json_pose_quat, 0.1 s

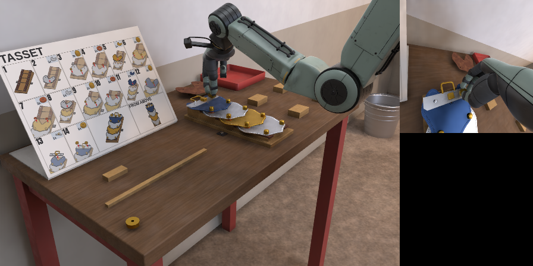R 661 15 873, 1 0 -100, 81 -58 1, 4, tips 17 47 145, 31 68 148, 8 73 148, -13 50 72. Base. Camera -190 783 1277, 69 -58 -43, -65 -76 -1
{"arm": {"position": [0.661, 0.015, 0.873], "rotation": [0.003, 0.889, 0.457, 0.002], "gripper": 0.004, "thumb": [0.017, 0.047, 0.145], "index": [0.031, 0.068, 0.148], "middle": [0.008, 0.073, 0.148], "ring": [-0.013, 0.050, 0.072]}, "base": [0.000, 0.000, 0.000]}

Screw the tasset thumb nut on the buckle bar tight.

{"arm": {"position": [0.660, 0.015, 0.868], "rotation": [0.001, 0.889, 0.458, 0.000], "gripper": 0.035, "thumb": [0.020, 0.027, 0.148], "index": [0.031, 0.083, 0.150], "middle": [0.008, 0.082, 0.150], "ring": [-0.013, 0.048, 0.079]}}
